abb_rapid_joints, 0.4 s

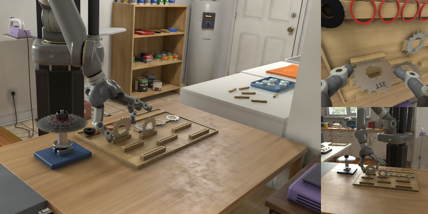R joints 18 43 32 118 10 21 -133, 540 195 61, 7 44 -90, -48 80 36, 85, tips 0 -56 176, 30 117 163, 0 52 178, -30 116 164. Torso joints 785. Base. Camera 1655 -3 529, -91 27 -32, 26 96 7
MoveAbsJ [18.0,43.2,31.5,117.6,10.4,20.7,-133.1], vmax, fine, tool0;
g_MoveTo 84.8;
Set_thumb [0.0,-56.3,176.0];
Set_index [30.3,116.6,163.4];
Set_middle [0.0,51.9,177.7];
Set_ring [-30.3,116.0,164.0];
Set_torso [785.3];
Set_base [0.0,0.0,0.0];

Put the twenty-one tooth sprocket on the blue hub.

MoveAbsJ [20.0,42.2,33.4,118.8,10.7,19.9,-133.9], vmax, fine, tool0;
g_MoveTo 69.1;
Set_thumb [0.0,-45.4,174.9];
Set_index [30.3,104.4,171.4];
Set_middle [0.0,38.3,176.7];
Set_ring [-30.3,103.7,172.2];
Set_base [-0.1,0.0,0.0];
